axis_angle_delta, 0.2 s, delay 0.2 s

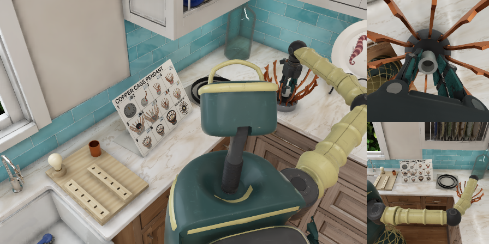R 817 -638 107, 0 0 -100, -1 -100 0, 36. Base. Camera -445 257 1143, 72 -19 -66, -24 -97 1

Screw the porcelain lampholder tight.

position: 0.1 0.0 0.0; rotation: 0.00 0.00 -1.00 48.3; gripper: 2.7
base: 0.0 0.0 0.0
